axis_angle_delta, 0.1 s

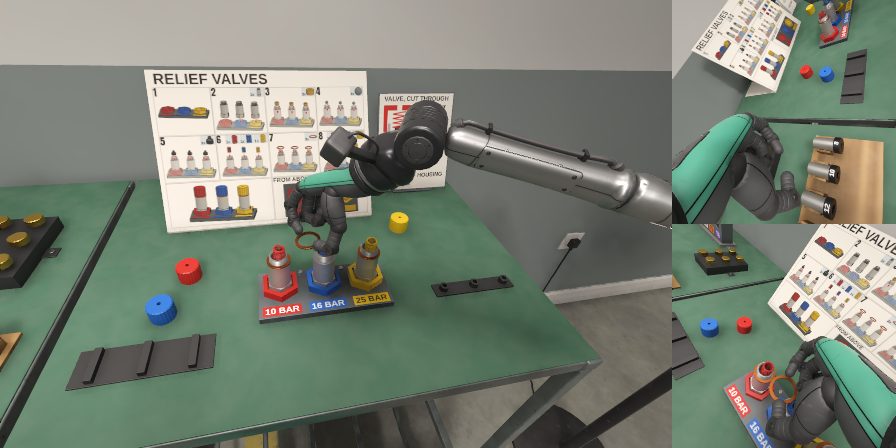R 482 -138 116, -14 29 -95, 94 35 -3, 19, tips 17 23 107, 17 69 108, 7 44 67, -10 41 60, -21 41 55. L 521 361 153, 0 0 -100, -51 86 0, 13, tips 17 -27 107, 17 -67 108, 6 -43 74, -10 -41 66, -22 -40 59. Base. Head -22 31. Camera 150 -34 433, 71 -32 -63, -37 -93 6

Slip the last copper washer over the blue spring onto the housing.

right position: 0.5 -2.5 -1.1; rotation: 1.00 -0.08 -0.06 3.4; gripper: 1.5; thumb: 0.0 0.1 -0.1; index: 0.1 -0.4 -0.1; middle: 0.0 0.0 0.0; ring: 0.0 0.0 0.0; little: 0.0 0.0 0.0
left position: 0.0 0.0 0.0; index: 0.0 0.0 0.0; middle: 0.0 0.0 -0.1; ring: 0.0 0.0 0.0; little: 0.0 0.0 0.0
base: 0.0 0.0 0.0
head: 0.1 0.0
